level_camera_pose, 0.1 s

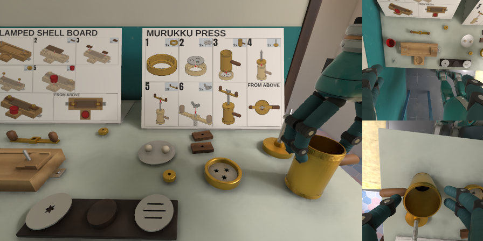R 231 172 222, 0 100 0, -99 0 -14, 71, tips 0 -44 146, 12 44 146, -12 44 146. L -367 -164 265, 0 100 0, 100 0 -2, 126, tips 0 75 145, 12 -74 147, -12 -74 147. Base. Head 1 29. Camera 266, 0 48 88, 100 0 0
R558543306500600500401500486071t500500500i500500500m500500500 L408459316500600500600500498126t500500500i500500500m500500500 B500500500 E500500

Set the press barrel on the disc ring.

R558543306500600500401500486061t500508500i500492500m500492500
